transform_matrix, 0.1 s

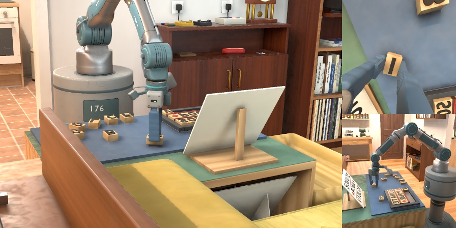R 669 73 37, 0 0 -100, -92 40 1, 33. Base. Camera 2029 -358 515, -91 32 -28, 33 94 2
matrix: -0.397 -0.918 -0.004 0.669 -0.918 0.397 0.003 0.073 -0.001 0.005 -1.000 0.037; gripper: 0.033
base: 0.000 0.000 0.000

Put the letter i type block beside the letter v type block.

matrix: -0.417 -0.909 -0.002 0.663 -0.909 0.417 0.004 0.077 -0.003 0.003 -1.000 0.069; gripper: 0.025
